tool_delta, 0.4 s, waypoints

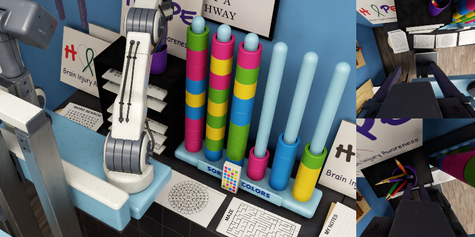R -57 891 1307, -3 100 5, 56 6 -82, 20. L -327 752 1206, 0 100 0, 86 0 -52, 80. Camera 1427, 0 70 71, 100 0 0

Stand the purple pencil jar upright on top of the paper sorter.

R467553434500500500536 L500500500
